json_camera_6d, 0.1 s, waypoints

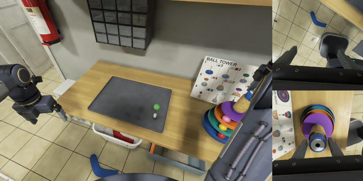R 524 16 552, 0 71 71, -31 67 -67, 56. L -355 119 505, 0 71 71, 100 -7 7, 110. Base. Head 0 45. Camera 691, 0 -71 -71
{"right": {"position": [0.524, 0.016, 0.552], "rotation": [0.952, 0.215, -0.217, -0.306, 0.672, -0.675], "gripper": 0.056}, "left": {"position": [-0.355, 0.119, 0.505], "rotation": [-0.099, -0.702, 0.706, 0.995, -0.072, 0.068], "gripper": 0.110}, "base": [0.000, 0.000, 0.000], "head": [-0.004, 0.784]}

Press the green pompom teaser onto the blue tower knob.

{"right": {"position": [0.525, 0.009, 0.546], "rotation": [0.952, 0.214, -0.217, -0.305, 0.671, -0.675], "gripper": 0.056}, "left": {"position": [-0.355, 0.119, 0.505], "rotation": [-0.084, -0.702, 0.707, 0.996, -0.061, 0.057], "gripper": 0.110}, "base": [0.000, 0.000, 0.000], "head": [0.011, 0.784]}
